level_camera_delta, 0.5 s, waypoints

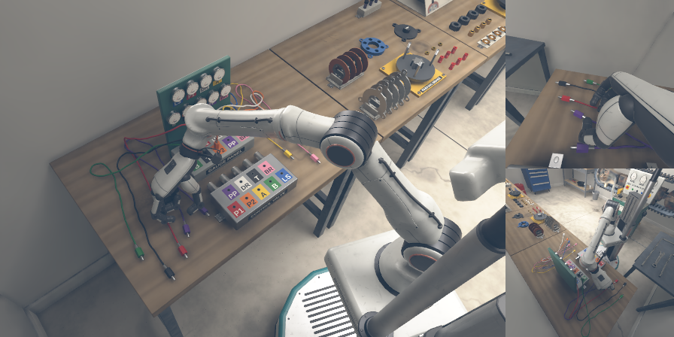R -158 1024 536, 19 91 -37, -89 0 -46, 19, tips 24 38 154, 24 95 156, 9 62 105, -14 57 94, -30 55 84. Base. Camera 1059, 4 82 57, 100 -5 0

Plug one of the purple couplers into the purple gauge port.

R511536482500507500491t500504500i502491500m500500500r500500499l500500500 B500500500
